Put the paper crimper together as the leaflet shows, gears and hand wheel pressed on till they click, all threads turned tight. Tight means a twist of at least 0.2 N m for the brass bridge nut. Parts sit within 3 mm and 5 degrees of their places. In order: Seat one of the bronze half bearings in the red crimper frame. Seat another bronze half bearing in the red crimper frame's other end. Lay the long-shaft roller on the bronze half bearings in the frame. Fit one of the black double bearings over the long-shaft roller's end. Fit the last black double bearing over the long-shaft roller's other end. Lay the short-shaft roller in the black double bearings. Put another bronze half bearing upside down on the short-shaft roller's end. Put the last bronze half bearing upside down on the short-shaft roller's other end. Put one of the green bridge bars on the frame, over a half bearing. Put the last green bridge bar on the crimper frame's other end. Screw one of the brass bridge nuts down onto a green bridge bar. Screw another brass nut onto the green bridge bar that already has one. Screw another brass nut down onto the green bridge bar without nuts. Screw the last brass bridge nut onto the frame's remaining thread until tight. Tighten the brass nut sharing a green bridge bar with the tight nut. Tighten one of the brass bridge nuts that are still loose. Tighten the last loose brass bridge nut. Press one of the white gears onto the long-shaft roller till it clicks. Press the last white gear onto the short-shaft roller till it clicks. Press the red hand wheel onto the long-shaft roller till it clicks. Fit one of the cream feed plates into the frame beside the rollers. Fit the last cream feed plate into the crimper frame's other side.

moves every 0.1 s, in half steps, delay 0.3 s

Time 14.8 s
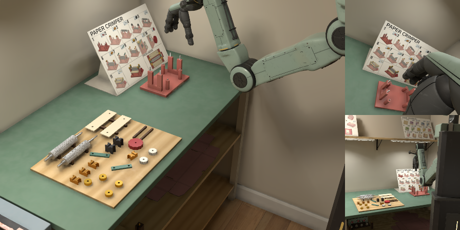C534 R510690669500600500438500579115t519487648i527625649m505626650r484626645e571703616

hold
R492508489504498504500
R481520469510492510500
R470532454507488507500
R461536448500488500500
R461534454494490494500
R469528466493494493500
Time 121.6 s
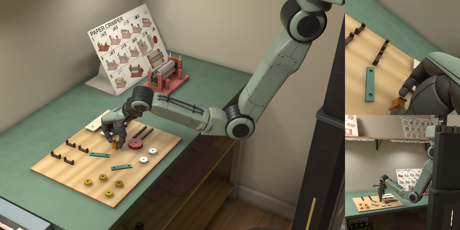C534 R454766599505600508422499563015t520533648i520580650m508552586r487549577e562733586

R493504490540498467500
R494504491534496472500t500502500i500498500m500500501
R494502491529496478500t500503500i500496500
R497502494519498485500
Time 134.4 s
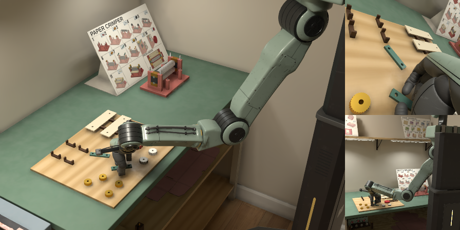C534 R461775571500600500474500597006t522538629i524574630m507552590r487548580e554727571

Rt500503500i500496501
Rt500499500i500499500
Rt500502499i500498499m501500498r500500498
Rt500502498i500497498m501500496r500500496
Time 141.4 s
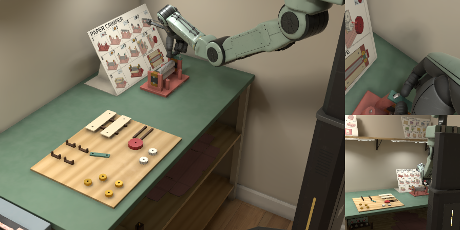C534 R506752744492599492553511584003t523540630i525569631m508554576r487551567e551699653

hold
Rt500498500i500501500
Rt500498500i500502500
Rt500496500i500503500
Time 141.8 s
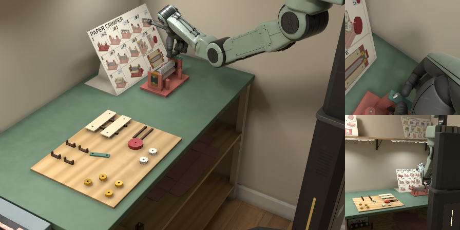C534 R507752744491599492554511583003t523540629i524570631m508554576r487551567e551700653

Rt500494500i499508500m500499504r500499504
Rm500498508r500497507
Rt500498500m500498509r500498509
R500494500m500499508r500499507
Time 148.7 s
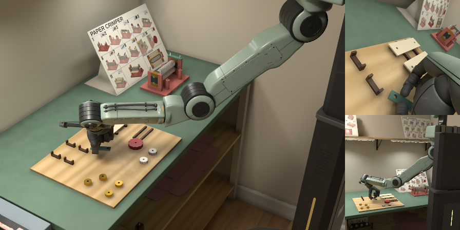C534 R441767592500600500513500599002t522540629i525570631m508553580r487550571e526705574

R543478614497512500500
R543478614499512499500
R545476613499512499500
R545476613499512501500
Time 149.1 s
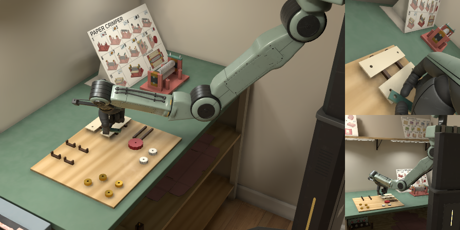C534 R451761617498600497522503597002t522540629i525570631m508553577r487552568e534715588

R543476614499512501500
R543478614499512499500
R543476614499512499500
R542476612500510500500
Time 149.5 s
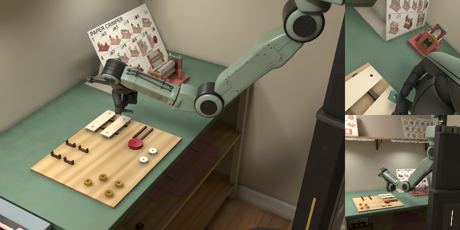C534 R460756642497600495531506595002t522540629i525570631m508553577r487552568e538718600

R543476614499510501500
R545476613499512501500
R545476613500512500500
R542476612500512500500
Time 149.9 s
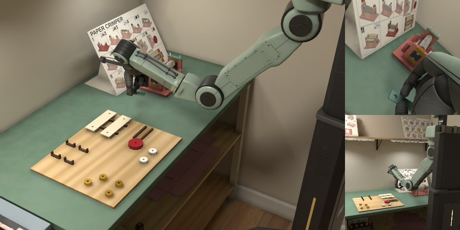C534 R470751668497600493539508592002t522540629i525570631m508553577r487552568e540717612

R540476611499512501500
R538478603500510503500
R535484588499508501500
R524498560500506500500
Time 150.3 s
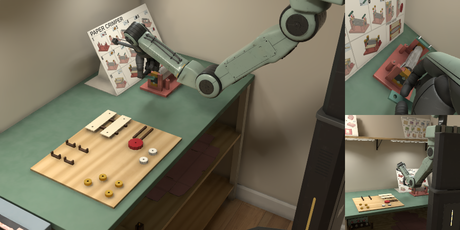C534 R478746690496600492546509588002t522540629i525570631m508553577r487552568e541714622

R514510534503504500500
R505512511
R501504501
hold
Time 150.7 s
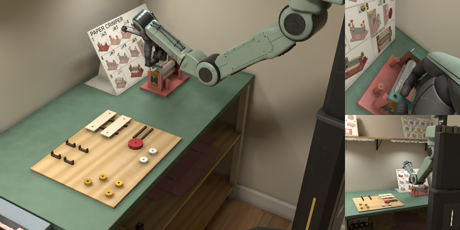C534 R485745707494599491551511585002t522540629i525570631m508553577r487552568e542708634

hold
R500502500501502501500
R500506500504504501500
R501508499504504499500
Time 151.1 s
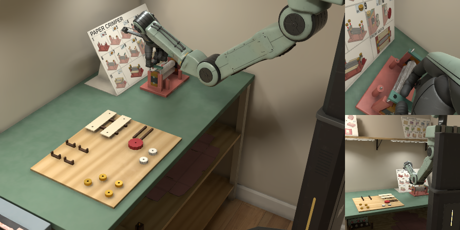C534 R485745707494600492551510585002t522540629i525570631m508553577r487552568e542708634

R501510499503504500500
R500510500
R500508500
R500504500
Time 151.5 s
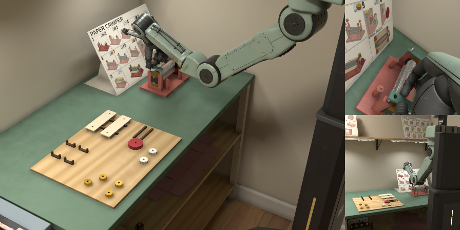C534 R485747707494600494553508584002t522540629i525570631m508553577r487552568e542709633

R500502500
hold
hold
R500508500
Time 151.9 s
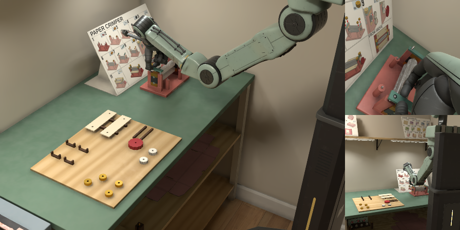C534 R485748707493600495554508584002t522540629i525570631m508553577r487552568e543710632

R500516500
R500518500t502507497i501492495m500501499
R501514501
R501508501
hold
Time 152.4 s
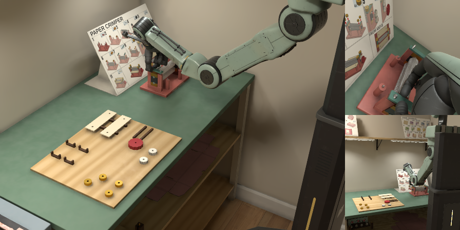C534 R485751707493600495554508584002t522540629i525570631m508553577r487552568e543710632

hold
Rt501504498i501496498
R500502497501500501500t500501500i500499500
Rt500499500i500501500
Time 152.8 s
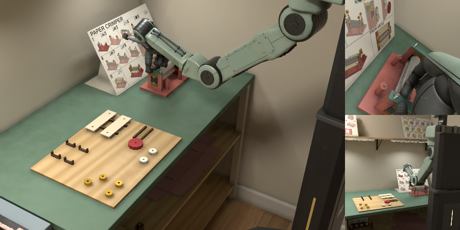C534 R485752708493600495554508584003t523540629i524569631m508554576r487552568e543710632

R500502500
Rt500498500i500502500
Rt500498500
Rt500494501i499505500m500500501r500500501
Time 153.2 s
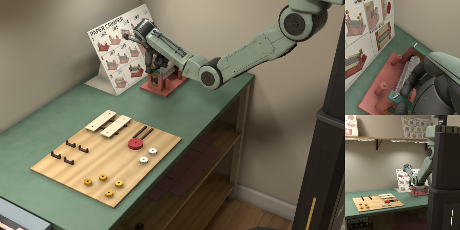C534 R485752707493600495554508584004t523539629i524570631m508554576r487552568e544711632

Rt500493501i499508500m500499506r500498505
Rt500496499m500499507r500499506
Rm500500507r500499506
R500494500m499500507r500499506
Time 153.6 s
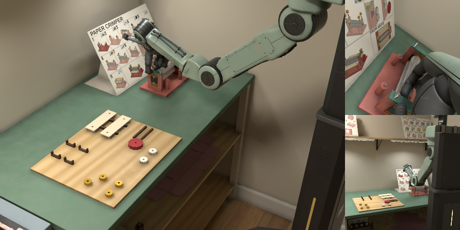C534 R485753707493600495554508584009t523535630i524573631m508554576r487551568e544711632

R500474500t500501500m499499506r500498505
R500452500499500499500i500500499m500499505r500499504
R500448500
R500456500499500499500r500500501
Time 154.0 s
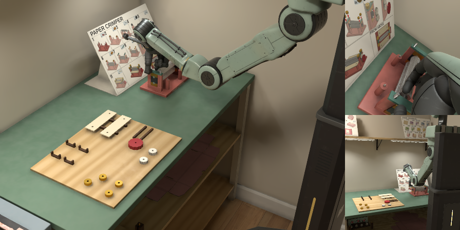C534 R485750707493600495554508584014t523533629i523579631m508553587r487549577e543710632

R500476500
hold
hold
Ri500500501
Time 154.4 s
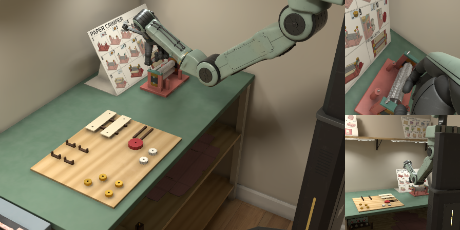C534 R485741707493600495554508584013t523534629i523579630m508553589r487548579e541708633

Rt500497505i498505507
Rt500485515i497519517
Rt499470520i496535518
Rt499464514i498535510
Rt498469504i500526501
Rt498482498
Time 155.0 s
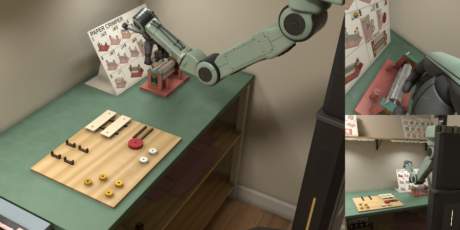C534 R485741707494600494554508584028t523525639i521592644m508553589r487548579e541708633

Rt498491498
hold
hold
R493500473500494500500t500507501i500498500
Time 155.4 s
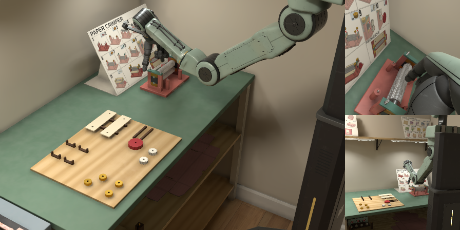C534 R485741707494600494554508584080t520489648i520625648m508553589r487548579e541708633

R486500439503484500500t500511501i500495501
R480500411506476500500t500513501i500492501
R475500393506472503500t500511500i500491501
R474502386504472501500t500511500i500490501
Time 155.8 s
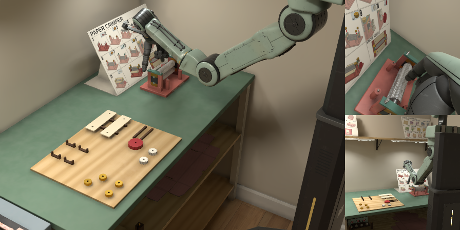C534 R484741705494600494552508585081t519488648i520625648m508553589r487548579e542709632

R474504386503472500500t500511500i500490500
R472508385501472499500t500511500i500489500
R471510384500472497500t500511500i500489500
R471512384500474497500t500511500i500489500
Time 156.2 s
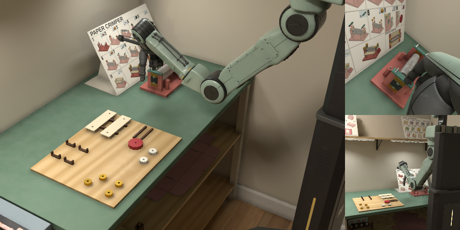C534 R479741680493600498532504595058t520506648i520612650m508553589r487548579e547721614

R472514385501474499500t500510500i500489500
R472516385501472499500t500509500i500489500
R472516385500472497500t500508500i500489500
R472516385500474497500t500498500i500499500
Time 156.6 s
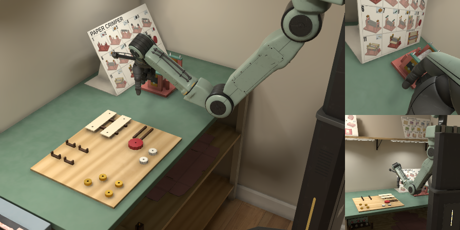C534 R473743654495600498512502599037t520519649i520598650m508553589r487548579e550726602

R472516385499474499500t500502500i500496500m500500499r500500499
R472516385499474499500t500499500i499499500m499500500r500500501
R472516385497476497500t500504500i500495500
R472518385497476497500t500501500i500499500m500500501r500500501
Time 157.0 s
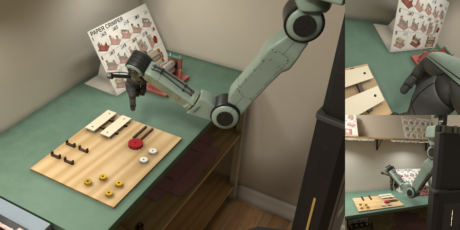C534 R467747629497600499491500600027t519525649i520589650m508553589r487548579e552728591

R471518386497474497500t500505499i500495499m500500499r500500499
R471516386497474497500t500501500i500499500m500500501r500500499
R472516385499474499500i500499500
R472516385497474500500t500504500i500496500m500500499r500500499
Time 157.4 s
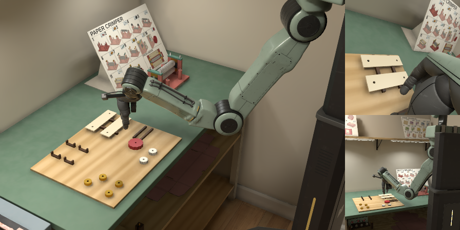C534 R461751603500600499472501596023t520527649i520586650m508552589r487548580e552728582

R474516386499474501500t500501500i500498500m500501500r500500501
R475514393500474503500t500503499i500496499r499500500
R478512405500476503500t500498500i500501500m500500501r500500501
R482510426500482503500
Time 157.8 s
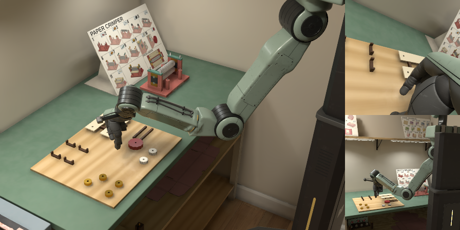C534 R455754577502600498453502588019t520530648i520583650m508552589r487548579e550725573

R487506452500488503500
R493502476499494501500
hold
hold
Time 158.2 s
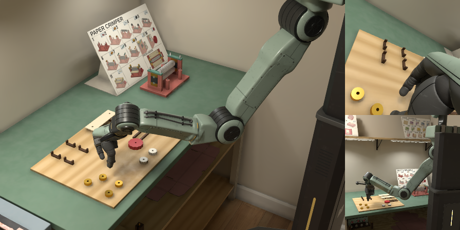C534 R450757558500600500440500580019t520529648i520583650m508552589r487548580e549723567

hold
hold
R496528499500496500500
R493554496500492500500t500501500
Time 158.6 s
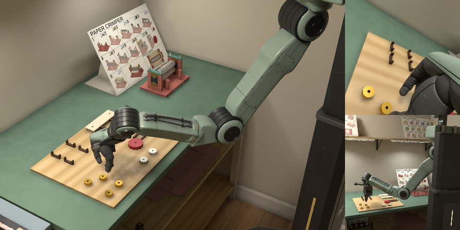C534 R450757556500600500439500579020t520529648i520583650m508552589r487548580e549723567

R496558496500494500500t500504500i500496500
R497544497501496501500t500508500i500493500
R500524500t500500501i500499500
Rt500504499i500497499m500500499r500500499
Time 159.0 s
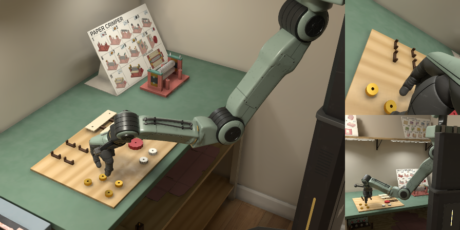C534 R449765556501600500436501577019t520529648i520583650m508552589r487548580e550724567

Rt500499500i500499500m500500501r499500500
R500500500t500504500i500497501r499500500
Ri500498501m500500501r500500501
Rt500504500i501496500r501500500
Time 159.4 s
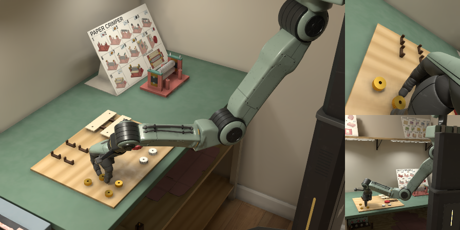C534 R449769556500600500435500576014t520533649i521579650m508552589r487548580e551725567

Rt500501499m500500499
Rt500505498i501493498m500500497r500500498
R500496503t501509498i501490497m500499496r500500496
R501474504t501509498m500500496
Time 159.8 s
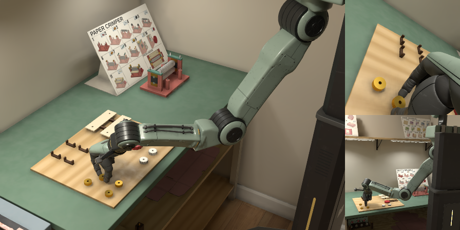C534 R449769556500600500435500576010t520536649i521577651m508552590r486548580e551725567

R504452516t501510498m500500496r500500496
R515452550i501491498m500500496r500500497
R524466585m500500496r500500497
R531476607m500500496r500501497
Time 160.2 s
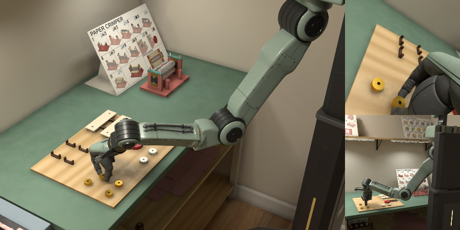C534 R449767556500600500435500576008t520536648i521575650m508552586r487548577e551725568

R532480614
R532482614m500500496r500501497
R532482614
R533480615501500499500m500501497r500501497
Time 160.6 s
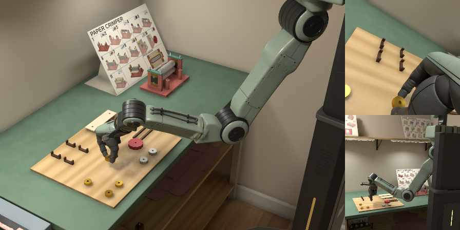C534 R453759572500600500435500576008t520537648i521576650m508552581r487549573e555729575

R533480615
R532482614
R532482614501500499500m500501499r500501499
R532482614
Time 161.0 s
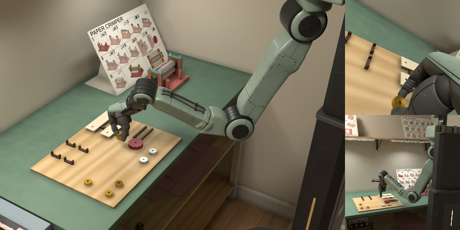C534 R461754601500600500435500576009t520537648i521576650m508553577r487550569e563733587

R532480614
R532480614
R532480614
R533482612
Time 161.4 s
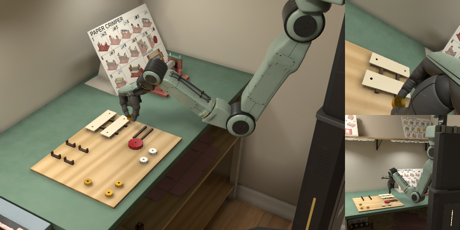C534 R469750627501600500434501575009t520537648i521576650m508554576r487551568e566734596

R533482612
R533480615
R532480614
R532482614501498499500
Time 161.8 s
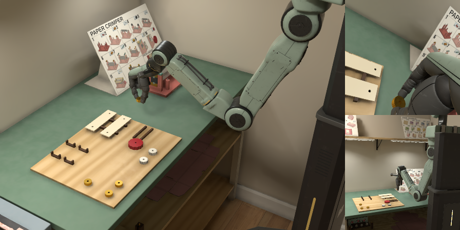C534 R476746652501600500434501575009t520537648i521576650m508554576r487551568e566733605

R532480614
R533482615
R533486615
R533488612
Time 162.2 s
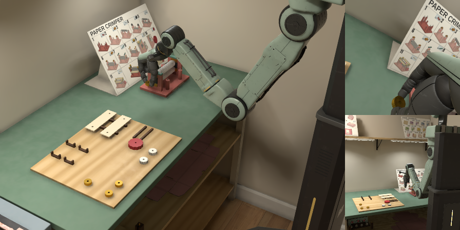C534 R483742677501600500434501575009t520537648i521576650m508554576r487551568e564729617

R532490614
R533492615
R533496615
R533498615
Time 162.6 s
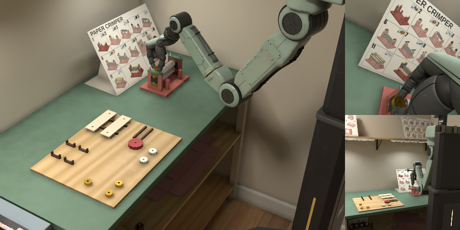C534 R489739700501600499434501575009t520537648i521576650m508554576r487551568e564725628

R532498611
R529498602
R524502588
R516510560
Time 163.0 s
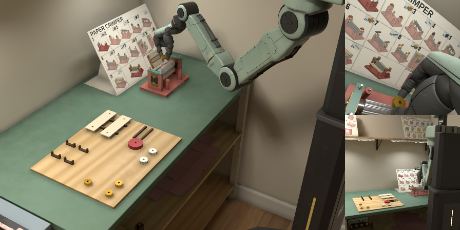C534 R498738729502600499434502575009t520537648i521576650m508554576r487551568e564714646

R508518531503500500500
R501516510
hold
R499500499
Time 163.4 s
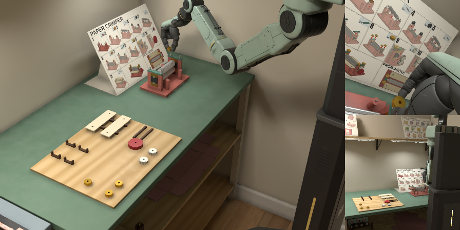C534 R502739745502600499434502575009t520537648i521576650m508554576r487551568e565707654

hold
hold
R499504499
R499506499499500501500
